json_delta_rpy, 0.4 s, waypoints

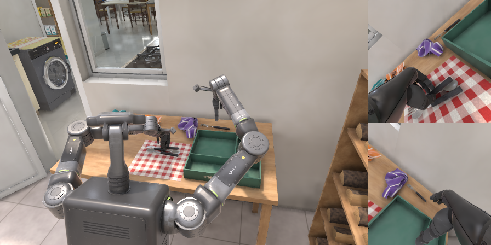R 701 -250 971, 0 0 -100, 100 0 0, 96, tips 15 -12 123, 21 106 124, 4 106 125, -13 107 122, -28 104 102. L 625 13 797, 0 0 -100, -100 9 0, 9, tips 15 -34 124, 21 -58 126, 4 -58 125, -12 -53 121, -28 -54 109. Base. Camera -382 -347 1605, 82 21 -53, 20 -98 -6

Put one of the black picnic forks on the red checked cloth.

{"right": {"position": {"x": 0.0, "y": 0.0, "z": -0.1}, "rotation": {"roll": -0.1, "pitch": 0.0, "yaw": 0.0}, "thumb": {"thumb_x": -0.1, "thumb_y": 0.1, "thumb_z": 0.0}, "index": {"index_x": 0.0, "index_y": -0.1, "index_z": 0.0}, "middle": {"middle_x": 0.0, "middle_y": -0.1, "middle_z": 0.0}, "ring": {"ring_x": 0.0, "ring_y": -0.1, "ring_z": 0.0}, "little": {"little_x": 0.0, "little_y": -0.1, "little_z": 0.1}}, "left": {"position": {"x": -0.1, "y": -0.4, "z": -9.0}, "grip": 0.00, "thumb": {"thumb_x": 0.1, "thumb_y": -10.3, "thumb_z": -3.1}, "index": {"index_x": -0.6, "index_y": 8.6, "index_z": -2.9}, "middle": {"middle_x": 0.3, "middle_y": 3.1, "middle_z": -1.5}, "ring": {"ring_x": 0.4, "ring_y": 0.3, "ring_z": 0.1}, "little": {"little_x": 0.1, "little_y": -0.3, "little_z": 0.0}}}
